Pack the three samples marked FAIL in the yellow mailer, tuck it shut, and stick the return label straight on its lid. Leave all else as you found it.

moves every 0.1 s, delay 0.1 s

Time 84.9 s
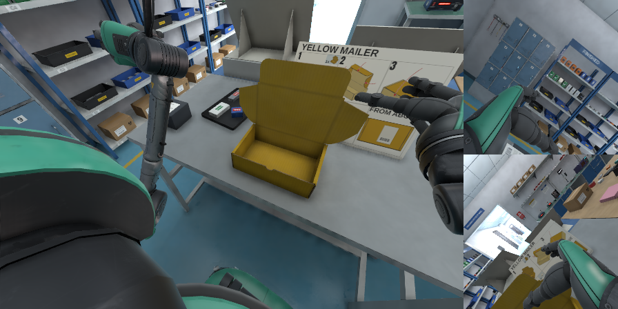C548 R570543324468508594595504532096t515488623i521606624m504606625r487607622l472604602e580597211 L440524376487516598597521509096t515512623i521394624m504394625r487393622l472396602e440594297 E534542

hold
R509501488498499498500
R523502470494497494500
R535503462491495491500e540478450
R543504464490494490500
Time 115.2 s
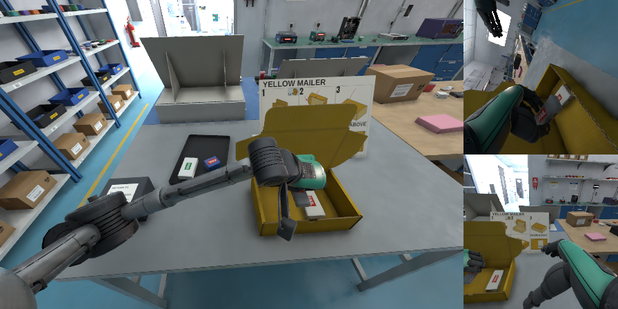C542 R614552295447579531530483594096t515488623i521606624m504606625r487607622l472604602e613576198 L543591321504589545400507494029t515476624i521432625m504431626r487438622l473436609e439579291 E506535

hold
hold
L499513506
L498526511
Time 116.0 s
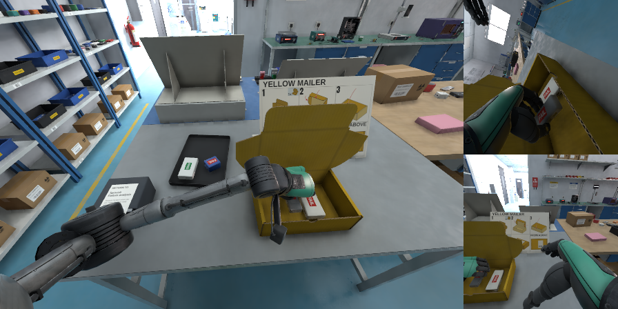C542 R614552295447579531530483594096t515488623i521606624m504606625r487607622l472604602e613576198 L543607325503589545400507493029t515476624i521432625m504431626r487438622l473436609e437583287 E506535

L502518500
L504510500
L508504500
L510501500
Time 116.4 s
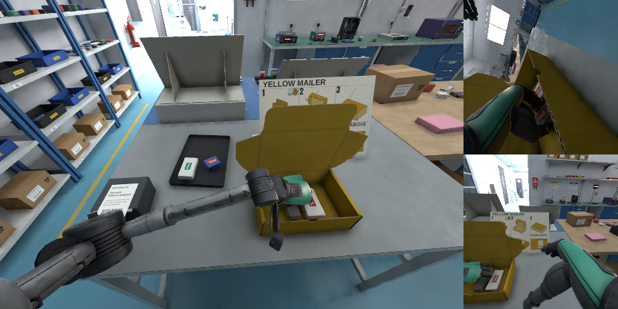C542 R614552295447579531530483594096t515488623i521606624m504606625r487607622l472604602e613576198 L544614325503589545400507493029t515476624i521432626m504432626r487438622l473436609e437585285 E506535

L512500500
L511500500
L507500500
hold
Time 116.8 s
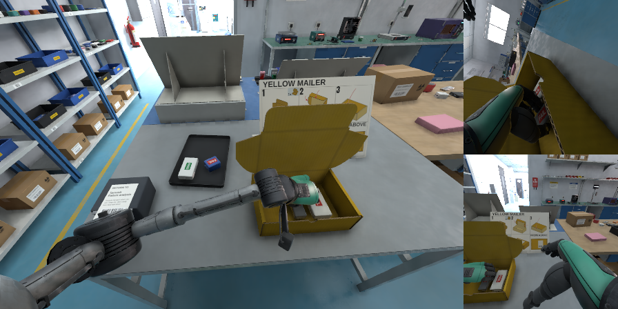C542 R614552295447579531530483594096t515488623i521606624m504606625r487607622l472604602e613576198 L549614325503589545400507493029t515476624i521432625m504432626r487438622l473436609e442585285 E506535

hold
Lt501487497i500508498m500505498
Lt500496499i500503499m500502499
Lt500501500i500499500m500499500r500499500l500499500
Lt500501500i500498500r500498500l500498500
Lt500501500i500498500m500498500r500497500l500497500
Lt500502500i500497500m500497500r500497500l500497500
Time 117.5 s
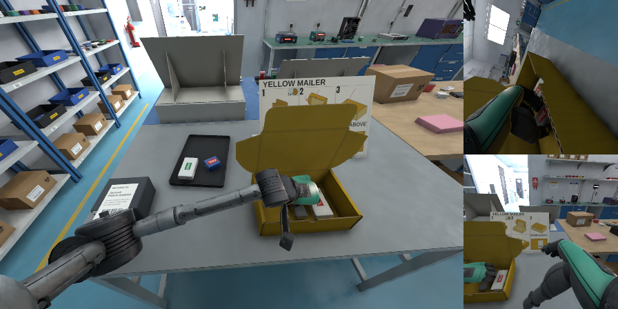C542 R614552295447579531530483594096t515488623i521606624m504606625r487607622l472604602e613576198 L549614325503589545400507493033t515478624i521431626m504430626r487437622l473434609e442585285 E506535

Lt500505500i500494500m500494500r500493500l500493500
Lt500509500i500490500m500492500r500488500l500487500
Li500490500m500495500r500488500
Lt501506500
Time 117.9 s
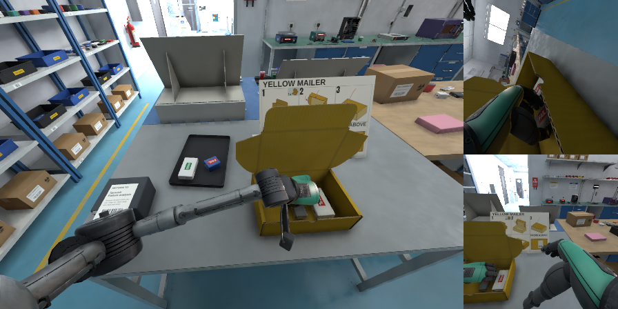C542 R614552295447579531530483594096t515488623i521606624m504606625r487607622l472604602e613576198 L549614325503589545400507493046t514484624i521423626m504423626r487426622l473424610e442585285 E506535

L500498500
L500487500
L500473499t500499500i500501500
L499458497t500497500i500503500
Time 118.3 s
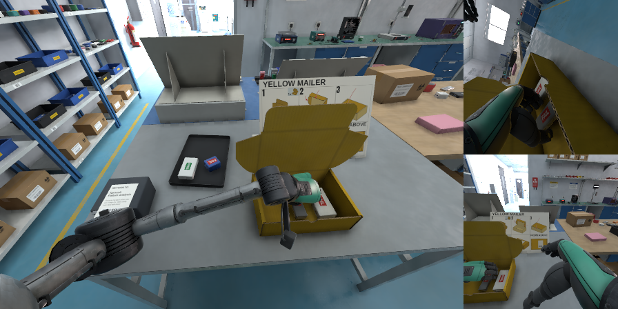C542 R614552295447579531530483594096t515488623i521606624m504606625r487607622l472604602e613576198 L549610325503589545400507493052t515488624i521419625m504422626r487421622l473420609e442585286 E506535

L496451496
L482458495i500502500e489486511
L464472495500499501500
L451486496500498501500i500501500
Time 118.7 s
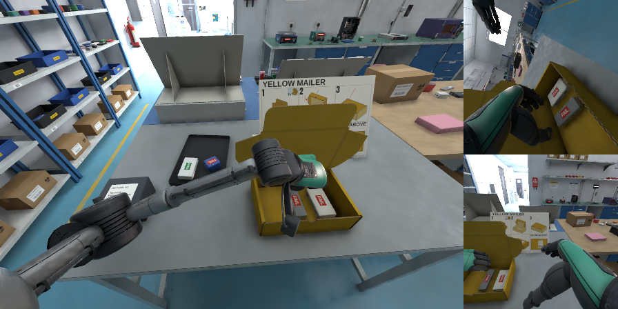C542 R614552295447579531530483594096t515488623i521606624m504606625r487607622l472604602e612576198 L543592323503589546401507493048t515485624i521421625m504422626r487421622l473420609e441579291 E506535

L445496496500498500500
L443501496500498500500
L443501496500498501500
L443501497499498501500
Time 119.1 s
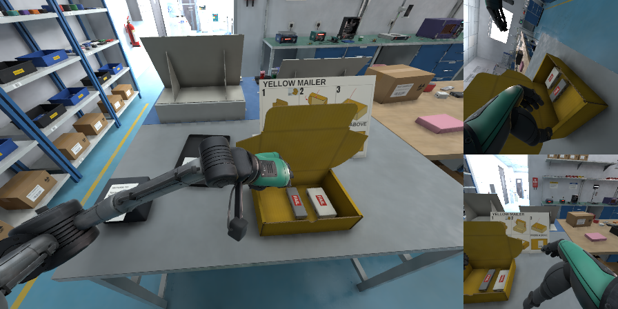C542 R614552295447579531530483594096t515488623i521606624m504606625r487607622l472604602e613576198 L521590321503589546401508490048t515485624i521422625m504422626r487421622l473420609e421578286 E506535

L443501498499498501500
L443501500500497501500
L443501504500497501500
L445501512499496501500
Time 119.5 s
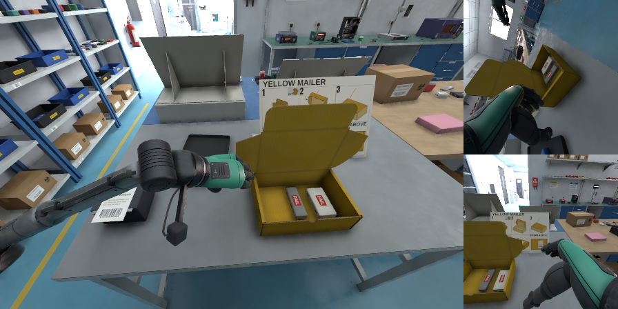C542 R614552295447579531530483594096t515488623i521606624m504606625r487607622l472604602e613576198 L496590321501588547401507487048t515485624i521422625m504422626r487421622l473420609e398571273 E506535

L448501520499495501500
L453501529500494501500
L458501536500494501500
L464501543500493500500
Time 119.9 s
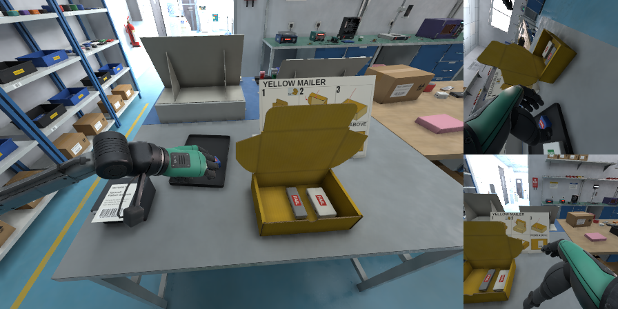C542 R614552295447579531530483594096t515488623i521606624m504606625r487607622l472604602e613576198 L475590330496589546402507480048t515485624i521422625m504422626r487421622l473420609e383557261 E506535

L471500548501492500500
L482503551501490501500
L494506550501488501500
L518511536501486501500
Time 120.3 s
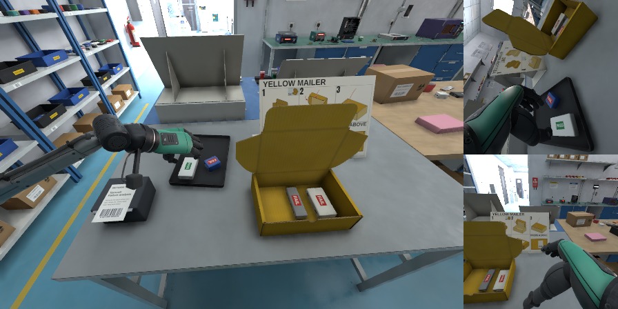C542 R614552295447579531530483594096t515488623i521606624m504606625r487607622l472604602e613576198 L464591351490589545406506467048t515485624i521422625m504422626r487421622l473420609e385558263 E506535

L540514520502485502500
L553515506502486502500
L553514499502487501500e542525524
L535508497502492500500
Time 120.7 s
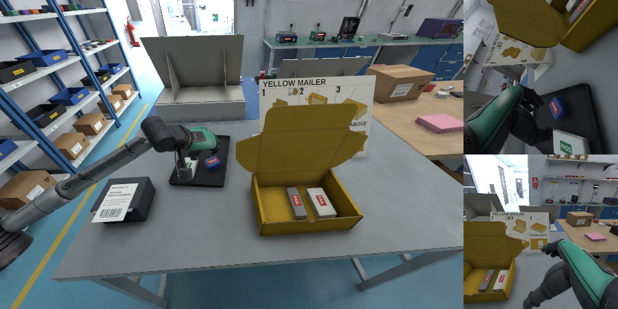C542 R614552295447579531530483594096t515488623i521606624m504606625r487607622l472604602e613576198 L479597358479588543414505449048t515485624i521422625m504422626r487421622l473420609e400571276 E506535

hold
L502499499
hold
L500501500t500502500i500497500m500497500r500497500l500497500
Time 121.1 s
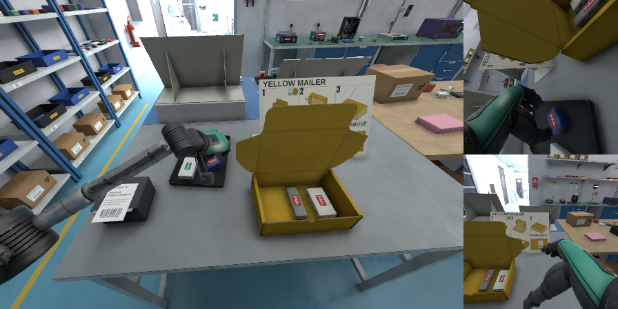C542 R614552295447579531530483594096t515488623i521606624m504606625r487607622l472604602e613576198 L485599358477587543417506445048t515485624i521422625m504422626r487421622l473420609e407574279 E506535

L498506503t500508500i500492500m500491500r500492500l500491500
L495511507500499500500t500510500i500490500m500490500r500490500l500493500
L493513510
L492513510l500497499
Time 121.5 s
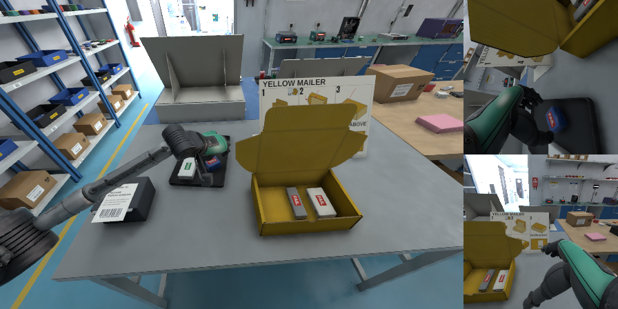C542 R614552295447579531530483594096t515488623i521606624m504606625r487607622l472604602e613576198 L484602360477587543417505444064t515493624i521413626m504413626r487413622l473412610e407575279 E506535

L493513509500499500500
L495514507
L497513504
L498513502
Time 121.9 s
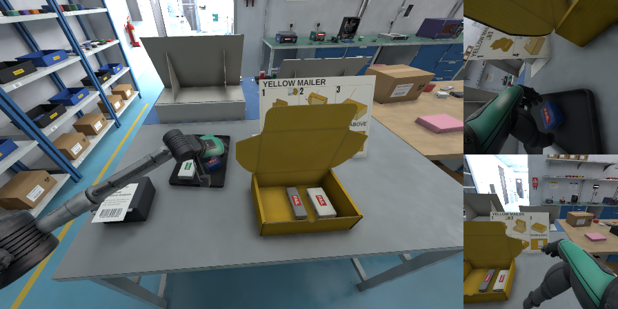C542 R614552295447579531530483594096t515488623i521606624m504606625r487607622l472604602e613576198 L481608364476587542418505443068t515495624i521412625m504412626r487411622l472409609e407576278 E506535

L499513501
L500512500
L500507500
hold
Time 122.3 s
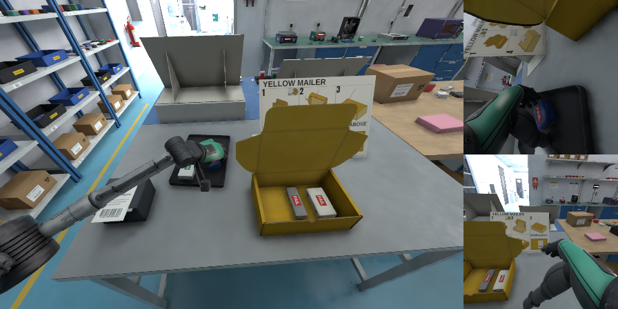C542 R614552295447579531530483594096t515488623i521606624m504606625r487607622l472604602e613576198 L481613364476587542418505443068t515495624i521412625m504412626r487411622l472409609e407577277 E506535

hold
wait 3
L500499499
hold
L500499499
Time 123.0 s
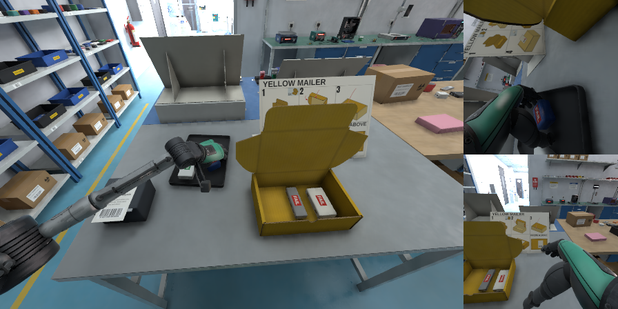C542 R614552295447579531530483594096t515488623i521606624m504606625r487607622l472604602e613576198 L481613364477587543418505444068t515495624i521412625m504412626r487411622l472409609e407578277 E506535

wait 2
Lt500496500i500502500m500503500r500503500l500504501
Lt500494500i500504500m500505500r500505500l500507501
Li500504500m500505500r500505500
Lt500495500i500505500m500505500r500505500l500504500
Lt500496500i500505500m500505500r500505500l500503500
